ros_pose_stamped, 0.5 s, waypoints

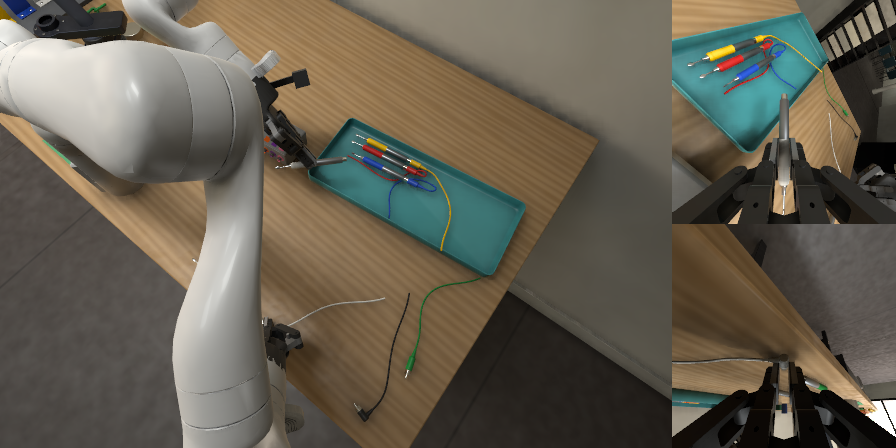R 334 -674 29, -9 58 -81, -99 -15 0, 10. L 432 -388 95, 56 -50 -66, 2 -79 62, 11. Camera 456 -775 654, 3 40 -92, 99 -12 -2
right_pose: {position: {x: 0.3335, y: -0.6744, z: 0.0292}, orientation: {x: -0.723, y: 0.618, z: 0.235, w: 0.201}}
right_gripper: {position: 0.0097}
left_pose: {position: {x: 0.4316, y: -0.3885, z: 0.0950}, orientation: {x: 0.905, y: 0.106, z: 0.273, w: 0.310}}
left_gripper: {position: 0.0108}

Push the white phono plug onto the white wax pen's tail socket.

right_pose: {position: {x: 0.3541, y: -0.6512, z: 0.0702}, orientation: {x: -0.759, y: 0.572, z: 0.248, w: 0.187}}
right_gripper: {position: 0.0000}
left_pose: {position: {x: 0.4319, y: -0.3882, z: 0.0950}, orientation: {x: 0.904, y: 0.106, z: 0.273, w: 0.310}}
left_gripper: {position: 0.0000}
